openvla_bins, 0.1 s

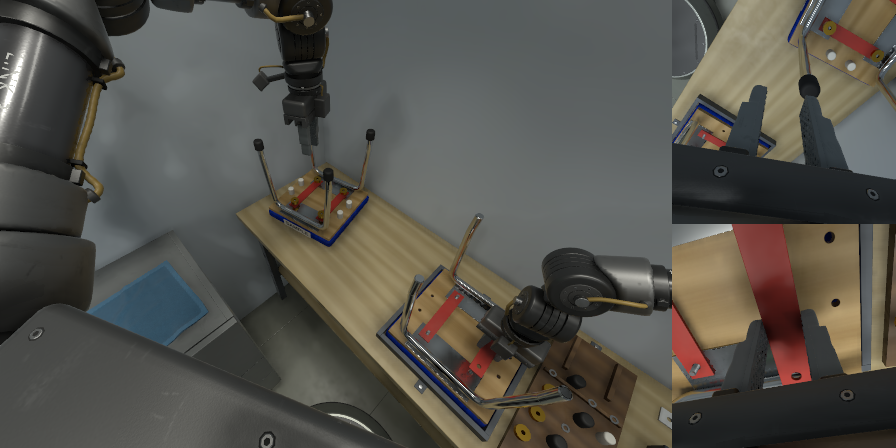R 352 285 609, 0 65 76, 69 55 -47, 29. L -58 -178 600, 1 65 76, 34 -72 61, 29. Base. Camera 752, 0 -65 -76

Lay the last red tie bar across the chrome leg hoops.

128 131 132 128 128 128 1 128 128 128 128 128 128 68 128 128 128
